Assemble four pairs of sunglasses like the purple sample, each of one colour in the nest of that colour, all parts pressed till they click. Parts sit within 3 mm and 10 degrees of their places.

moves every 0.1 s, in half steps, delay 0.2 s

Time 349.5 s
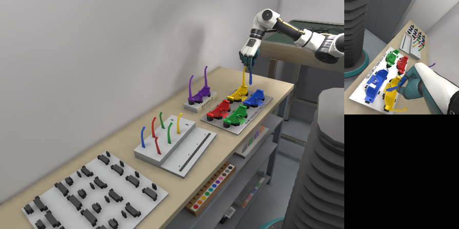C534 R594631529504600505428507430000t515539624i516554626m506545563r490542556l478542551e668604500

hold
R482500499
hold
hold
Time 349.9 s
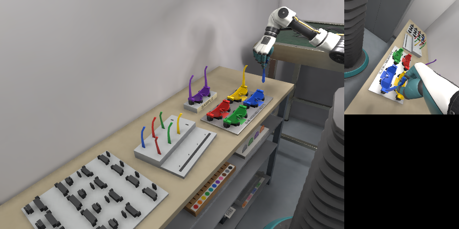C534 R606631531504600505426507433000t515539624i516554626m506545563r490542556l478542551e676605499

hold
hold
hold
hold
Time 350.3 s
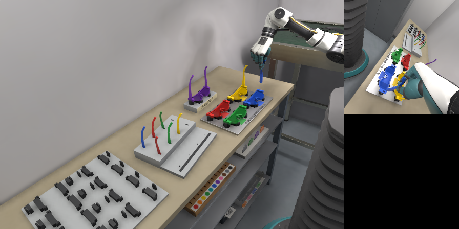C534 R604631531505600505426507433000t515539624i516554626m506545563r490542556l478542551e676605499

hold
R496514500498500503500
R495530504494500506500
R498540503
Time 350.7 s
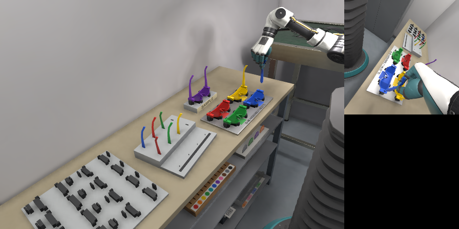C534 R605631531505600505426507433000t515539624i516554626m506545563r490542556l478542551e676605499

R500536500
R499522497
hold
hold
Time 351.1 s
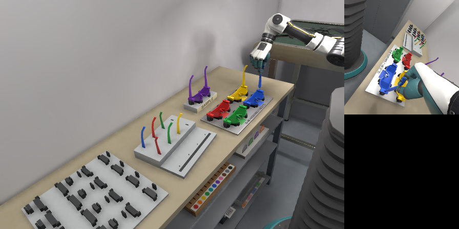C534 R604639532502600502426503433000t515539624i516554626m506545563r490542556l478542551e676608498

hold
hold
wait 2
R501502498
R501506498t503510497i501491497r500501500
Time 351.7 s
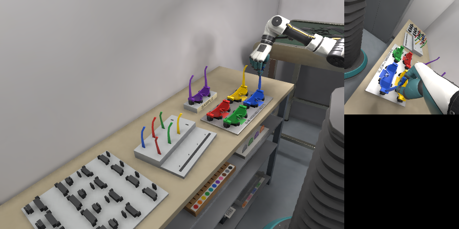C534 R604640532502600503426503433000t515539624i516554626m506545563r490542556l478542551e675608497

R502508497
R501508498
R501504498
hold
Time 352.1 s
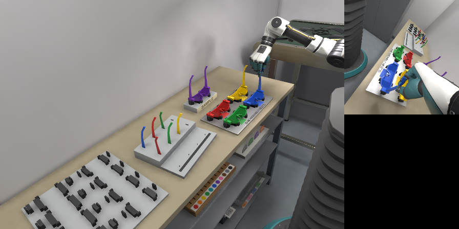C534 R604642532502600503426503433000t516540625i516554626m506545563r490543556l478542551e675609497

hold
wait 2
Rt501505499i501495499
R499498497t499500500i500499500
Rt500498500i500502500
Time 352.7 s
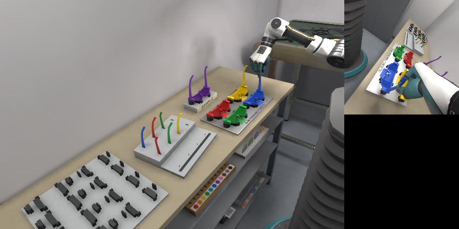C534 R604643532502600503426503433000t516540625i516554626m506545563r490543556l478542551e675609497

Rt500496500i499504500
Rt501491499i499512499m500499503r500499502l500499501
Rt500487499i498520499m500499506r500500504l501498505
Rt500491500i499515499m500500505r500499504l500499503
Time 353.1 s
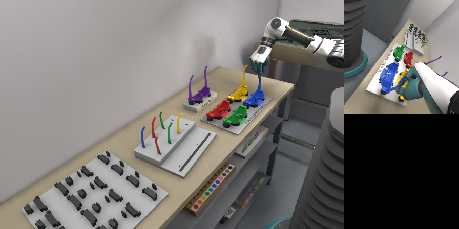C534 R604643532502600503426503433000t515536625i516554626m506545563r490543556l478542551e675609496

Rt499496500i499505499m500500503r500497504l501498505
Ri500497500m500500502r500498504l500499504
Rt500501500m500500502r500499505
R501488494t500501500m500500502
